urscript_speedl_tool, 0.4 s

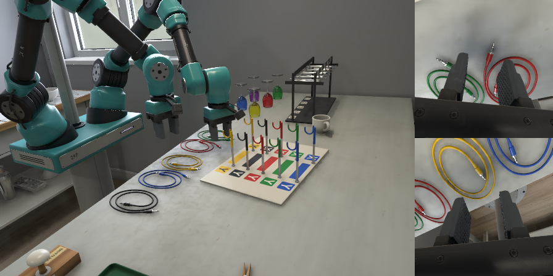R -153 345 920, 0 100 -1, -76 0 -65, 40. L 9 416 1036, 0 100 1, -88 0 -48, 40. Camera 463, -3 38 93, 100 9 0

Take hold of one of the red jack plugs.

speedl(in_tool([0.000, -0.002, 0.005, 0.00, 0.00, 0.00]), a=5) # right
rq_move(147) # right
speedl(in_tool([0.021, 0.014, 0.033, 0.01, -0.01, 0.02]), a=5) # left
rq_move(147) # left
